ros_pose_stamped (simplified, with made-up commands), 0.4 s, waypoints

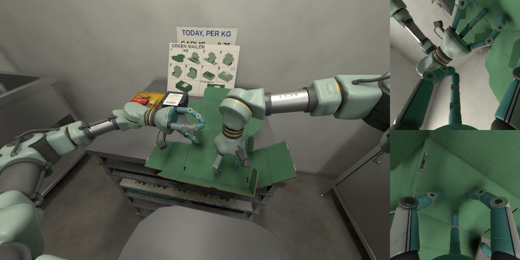R 434 -25 868, 0 1 -100, 2 100 1, 58, tips 0 -37 147, 33 18 146, -32 18 147. L 465 73 1006, -3 -100 2, 26 -2 -97, 73, tips 0 117 123, 7 -4 147, -7 -4 147. Base. Head 11 41. Camera 105 18 1303, 73 15 -66, 20 -98 0
right_pose: {position: {x: 0.4341, y: -0.0251, z: 0.8676}, orientation: {x: 0.008, y: 1.000, z: 0.003, w: 0.002}}
right_gripper: {position: 0.0583}
right_thumb: {thumb_x: 0.0000, thumb_y: -0.0372, thumb_z: 0.1467}
right_index: {index_x: 0.0326, index_y: 0.0184, index_z: 0.1465}
right_middle: {middle_x: -0.0321, middle_y: 0.0181, middle_z: 0.1466}
left_pose: {position: {x: 0.4649, y: 0.0729, z: 1.0062}, orientation: {x: 0.103, y: 0.694, z: -0.708, w: 0.080}}
left_gripper: {position: 0.0732}
left_thumb: {thumb_x: 0.0000, thumb_y: 0.1170, thumb_z: 0.1226}
left_index: {index_x: 0.0074, index_y: -0.0041, index_z: 0.1468}
left_middle: {middle_x: -0.0074, middle_y: -0.0038, middle_z: 0.1470}
base: {forward: 0.0000, left: 0.0000, turn_left: 0.000}
head: {pan: 0.200, tilt: 0.722}

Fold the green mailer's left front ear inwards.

right_pose: {position: {x: 0.4333, y: -0.0264, z: 0.8555}, orientation: {x: 0.009, y: 1.000, z: 0.000, w: -0.001}}
right_gripper: {position: 0.0631}
right_thumb: {thumb_x: 0.0000, thumb_y: -0.0396, thumb_z: 0.1476}
right_index: {index_x: 0.0356, index_y: 0.0274, index_z: 0.1485}
right_middle: {middle_x: -0.0300, middle_y: 0.0161, middle_z: 0.1469}
left_pose: {position: {x: 0.4120, y: 0.1596, z: 1.0261}, orientation: {x: 0.141, y: 0.683, z: -0.713, w: 0.071}}
left_gripper: {position: 0.0724}
left_thumb: {thumb_x: 0.0000, thumb_y: 0.1171, thumb_z: 0.1225}
left_index: {index_x: 0.0066, index_y: -0.0038, index_z: 0.1465}
left_middle: {middle_x: -0.0068, middle_y: -0.0036, middle_z: 0.1468}
